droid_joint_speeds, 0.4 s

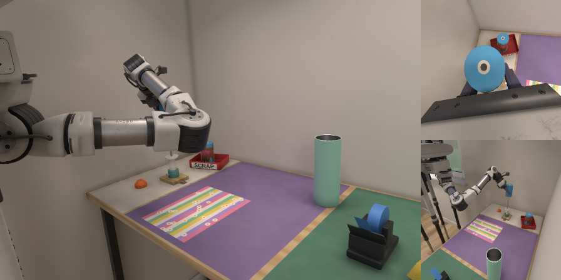R joints 46 80 -66 117 -123 92 52, 802 78 1076, 65 9 -75, 14 -99 0, 49. Torso joints 656. Base. Camera -19 -624 1232, 82 52 -25, 52 -85 -7

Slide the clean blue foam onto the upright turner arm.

[0.02, -0.04, -0.05, 0.02, -0.05, -0.03, 0.01, 0.56, 0.000, 0.000, 0.000, 0.000]
